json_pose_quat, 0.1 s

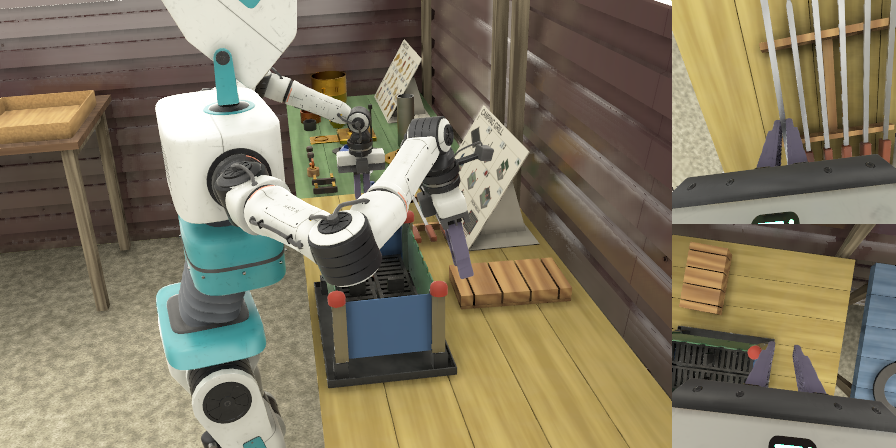R 405 -340 274, 24 0 -97, -20 -98 -5, 34. L 471 425 62, 0 0 -100, 97 -23 0, 9. Base. Camera -123 -1408 920, 24 87 -43, 95 -29 -6
{"right": {"position": [0.405, -0.340, 0.274], "rotation": [0.012, -0.987, 0.105, -0.121], "gripper": 0.034}, "left": {"position": [0.471, 0.425, 0.062], "rotation": [0.000, -0.783, -0.622, 0.000], "gripper": 0.009}, "base": [0.000, 0.000, 0.000]}

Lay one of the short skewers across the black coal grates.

{"left": {"position": [0.462, 0.404, 0.110], "rotation": [0.000, -0.820, -0.572, -0.001], "gripper": 0.000}}
